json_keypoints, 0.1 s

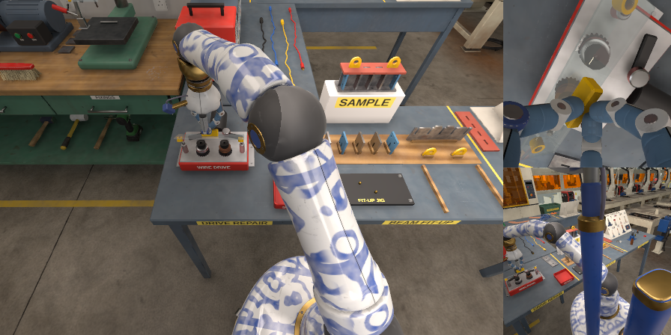R 503 371 1013, 5 1 -100, 98 17 5, 5, tips 0 -12 143, 5 8 144, -5 8 144. Base. Camera 14 164 1521, 58 10 -81, 17 -99 0
{"arm": {"points": [497.1, 370.1, 1132.9, 490.3, 369.1, 1012.4, 514.7, 373.5, 1013.6], "thumb": [0.0, -12.0, 142.7], "index": [5.0, 8.3, 144.3], "middle": [-5.1, 8.2, 144.5]}, "base": [0.0, 0.0, 0.000]}

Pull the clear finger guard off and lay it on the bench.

{"arm": {"points": [444.5, 368.5, 1141.4, 464.0, 370.8, 1022.6, 483.1, 374.1, 1027.5], "thumb": [0.0, -3.0, 138.7], "index": [-8.0, -4.7, 133.3], "middle": [7.9, -4.8, 133.5]}, "base": [0.0, -0.1, 0.000]}
